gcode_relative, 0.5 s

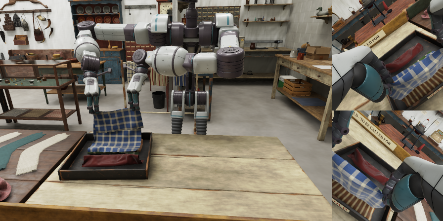R 484 -475 996, 4 0 -100, 97 24 4, 0, tips 22 50 152, 30 68 154, 6 66 152. L 464 -270 1013, -2 0 -100, -100 3 2, 0, tips 22 -50 151, 30 -68 154, 6 -66 152. Base. Camera 1499 11 1402, -93 -11 -36, -11 99 -2

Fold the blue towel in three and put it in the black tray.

T1 G91 G1 X-13.6 Y-1.4 Z-15.9 A-0.5 B1.6 C0.0 S0.0
T2 G91 G1 X-11.1 Y-0.6 Z-15.8 A-0.2 B0.9 C0.0 S0.0
